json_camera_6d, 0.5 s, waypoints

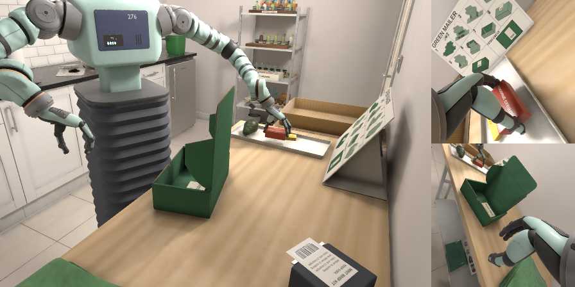R -341 13 738, 3 91 41, 100 -5 4, 40, tips 13 13 104, 18 65 105, 4 66 105. L 256 -46 1272, -2 91 41, -92 -18 35, 81, tips 13 9 104, 18 -90 103, 3 -87 105. Base. Camera 528, 2 -91 -41
{"right": {"position": [-0.341, 0.013, 0.738], "rotation": [-0.054, -0.410, 0.911, 0.998, -0.053, 0.035], "gripper": 0.040, "thumb": [0.013, 0.013, 0.104], "index": [0.018, 0.065, 0.105], "middle": [0.004, 0.066, 0.105]}, "left": {"position": [0.256, -0.046, 1.272], "rotation": [-0.392, 0.369, -0.843, -0.920, -0.182, 0.348], "gripper": 0.081, "thumb": [0.013, 0.009, 0.104], "index": [0.018, -0.090, 0.103], "middle": [0.003, -0.087, 0.105]}, "base": [0.000, 0.000, 0.000]}

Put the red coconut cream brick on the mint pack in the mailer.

{"right": {"position": [-0.341, 0.013, 0.738], "rotation": [-0.054, -0.410, 0.911, 0.998, -0.054, 0.035], "gripper": 0.040, "thumb": [0.012, 0.013, 0.104], "index": [0.018, 0.065, 0.105], "middle": [0.004, 0.066, 0.105]}, "left": {"position": [0.240, -0.093, 1.242], "rotation": [-0.384, 0.371, -0.845, -0.923, -0.179, 0.341], "gripper": 0.070, "thumb": [0.013, -0.001, 0.106], "index": [0.018, -0.086, 0.105], "middle": [0.003, -0.079, 0.105]}, "base": [0.000, 0.000, 0.000]}
